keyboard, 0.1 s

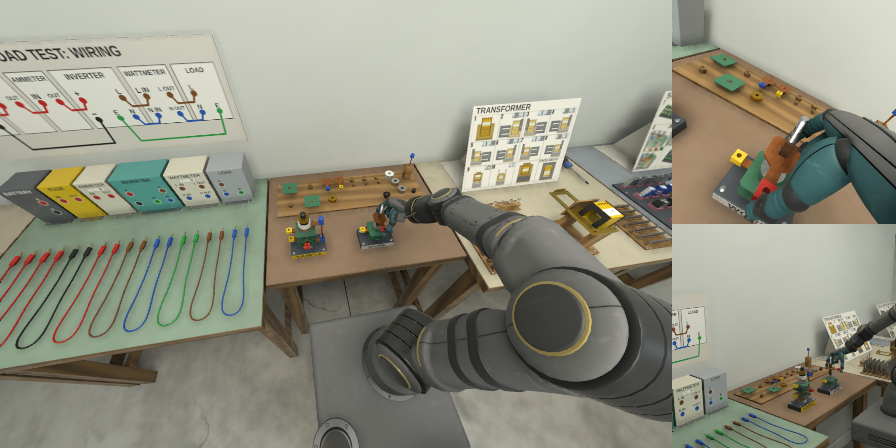R 132 510 404, -39 92 -6, -14 0 99, 46, tips 13 -1 105, 13 79 106, 5 37 53. Base. Head -10 52. Camera 613, 0 79 62, 100 0 0

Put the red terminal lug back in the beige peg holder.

> r4 x15
